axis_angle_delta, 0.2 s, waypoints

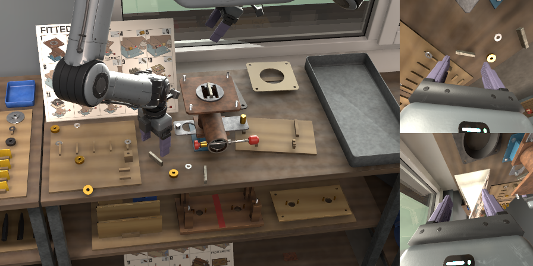R 412 -59 1026, 1 50 -86, -100 1 0, 70. L 78 166 878, 0 0 -100, -84 -54 0, 74. Base. Camera -1114 289 2075, 71 -15 -69, -17 -98 4

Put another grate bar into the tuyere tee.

right position: 0.0 0.0 0.0
left position: -0.1 0.3 -1.4; rotation: 0.67 -0.44 0.60 0.3
base: 0.0 0.0 0.0
